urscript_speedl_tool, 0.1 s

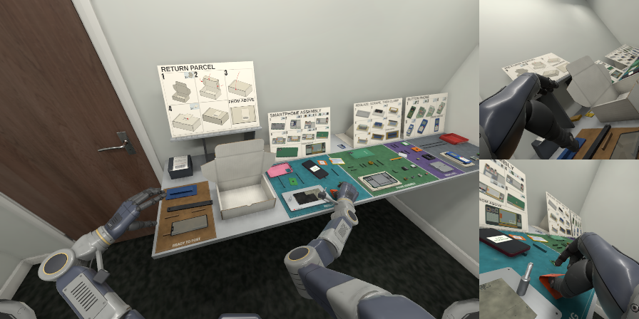R 500 638 525, 21 71 68, 58 -65 49, 10, tips 16 28 123, 16 62 125, 6 43 69, -10 40 62, -22 40 57. L -282 488 310, 51 57 65, -35 82 -45, 96, tips 15 12 123, 21 -106 124, 4 -106 125, -13 -107 122, -28 -104 102. Base. Head 0 40. Camera 663, 0 65 76, 100 0 0

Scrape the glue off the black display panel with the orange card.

speedl(in_tool([0.000, 0.000, 0.000, 0.00, 0.00, 0.00]), a=5) # right
rq_move(216) # right
set_thumb([0.000, 0.000, 0.000]) # right
set_index([0.000, 0.000, 0.000]) # right
set_middle([0.000, 0.006, 0.014]) # right
set_ring([0.000, 0.000, 0.019]) # right
set_little([0.004, -0.004, 0.014]) # right
speedl(in_tool([0.000, 0.000, 0.000, 0.00, 0.00, 0.00]), a=5) # left
rq_move(0) # left
set_thumb([0.000, 0.000, 0.000]) # left
set_index([0.000, 0.000, 0.000]) # left
set_middle([0.000, 0.000, 0.000]) # left
set_ring([0.000, 0.000, 0.000]) # left
set_little([0.000, 0.000, 0.000]) # left
set_base([0.000, 0.000, 0.00])
set_head([0.00, 0.00])
